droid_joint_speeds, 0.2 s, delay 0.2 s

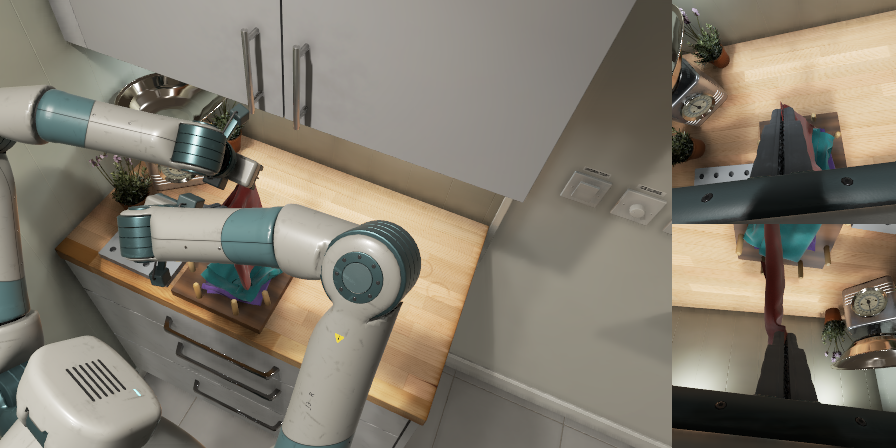R joints 143 5 -96 116 -90 78 -66, 494 107 327, 73 10 -67, -4 99 10, 3. L joints 141 26 -108 110 -81 81 79, 597 109 331, 57 11 -82, 4 -99 -10, 2. Torso joints 651. Base. Camera 17 -306 1092, 57 20 -79, 41 -91 6

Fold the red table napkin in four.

[0.00, 0.00, 0.00, 0.00, 0.00, 0.00, 0.00, 0.96, 0.00, 0.00, 0.00, 0.00, 0.00, 0.00, 0.00, 0.96, 0.000, 0.000, 0.000, 0.00]
